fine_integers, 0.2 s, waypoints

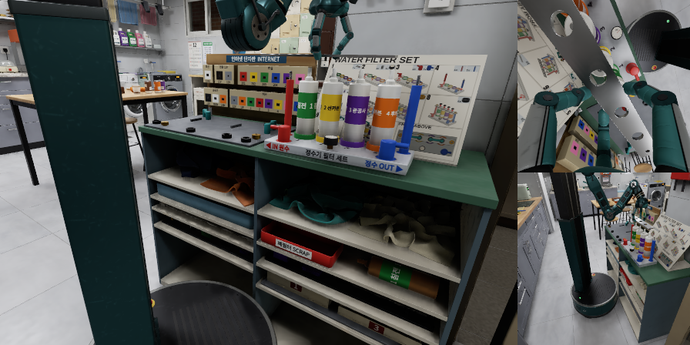R 441 75 1019, 0 1 -100, -88 47 0, 48, tips 0 -29 150, 36 21 153, -23 13 150. Base. Camera -57 -603 983, 39 85 -35, 91 -41 2
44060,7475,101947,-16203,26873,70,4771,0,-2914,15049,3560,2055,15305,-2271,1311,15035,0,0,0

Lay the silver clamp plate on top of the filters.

43564,1582,101840,-16470,26785,-23,3317,0,-2295,14833,1273,726,14551,-1051,557,14480,13,-1,-1
